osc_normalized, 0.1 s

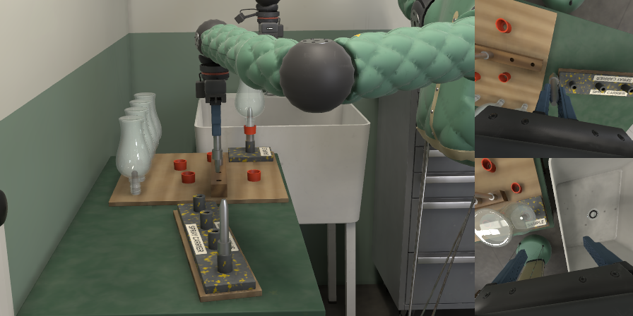R 525 -438 282, 0 0 -100, 0 -100 0, 110. L 689 56 196, 0 0 -100, 1 100 0, 15. Base. Camera 706 1569 553, -4 -96 -27, -100 5 -1

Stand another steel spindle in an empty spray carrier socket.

[0.000, 0.000, 0.000, 0.000, 0.000, 0.000, -1.00, 0.005, 0.149, 0.006, 0.000, 0.000, 0.000, 0.99, 0.000, 0.000, 0.000]
